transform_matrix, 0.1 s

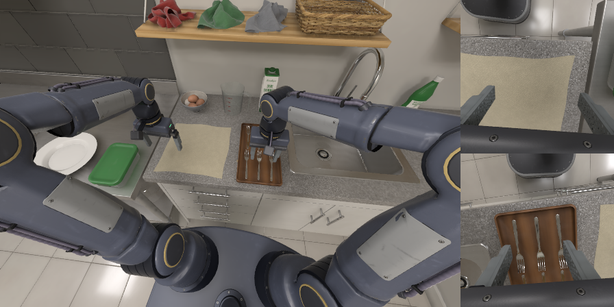R 398 -33 158, 0 0 -100, -5 100 0, 67. L 380 333 156, 0 0 -100, -3 100 0, 110. Base. Head 11 54. Camera 44 15 636, 58 12 -81, 20 -98 0
right matrix: -0.999 -0.048 -0.001 0.398 -0.048 0.999 -0.004 -0.033 0.001 -0.004 -1.000 0.158; gripper: 0.067
left matrix: -1.000 -0.027 -0.002 0.380 -0.027 1.000 -0.004 0.333 0.002 -0.004 -1.000 0.156; gripper: 0.110
base: 0.000 0.000 0.000
head: 0.199 0.937

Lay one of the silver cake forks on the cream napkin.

right matrix: -0.998 -0.066 -0.002 0.410 -0.066 0.998 -0.005 -0.018 0.002 -0.005 -1.000 0.135; gripper: 0.056
left matrix: -0.999 -0.036 -0.003 0.380 -0.036 0.999 -0.005 0.356 0.003 -0.005 -1.000 0.155
